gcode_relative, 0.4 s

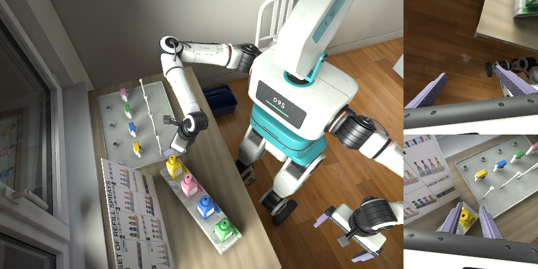R 478 -232 226, 25 -42 -87, -87 -49 -1, 44. L 300 411 253, 0 0 -100, 0 -100 0, 128. Base. Camera 743 298 1168, -36 -43 -83, -75 66 -2

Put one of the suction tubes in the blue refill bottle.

T1 G91 G1 X-22.4 Y-85.4 Z-0.6 A9.6 B5.4 C0.6 S44.1
